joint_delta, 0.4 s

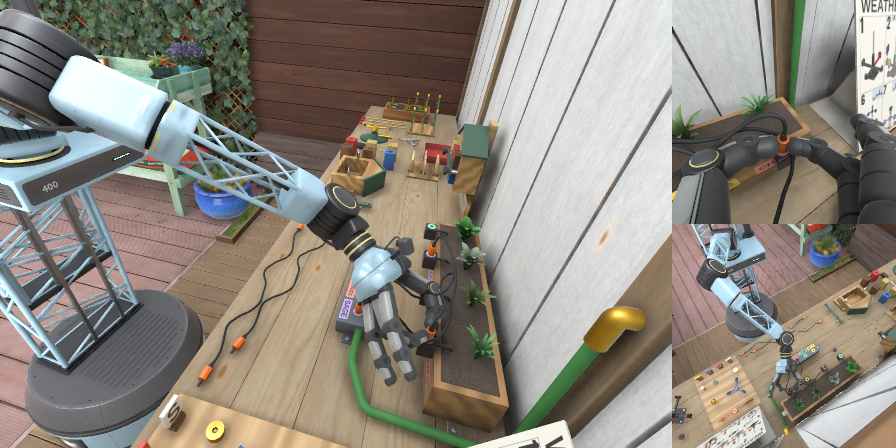R joints 26 69 46 76 47 -48 22, 1086 -113 129, 79 -39 -47, -45 -89 -3, 7, tips 0 -17 159, 30 95 177, 0 14 162, -30 94 176. Torso joints 543. Camera 1020 -504 586, -23 79 -56, 95 31 5

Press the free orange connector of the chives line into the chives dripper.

R501496500502507502496493t500521487i500497500m500468476r500497501
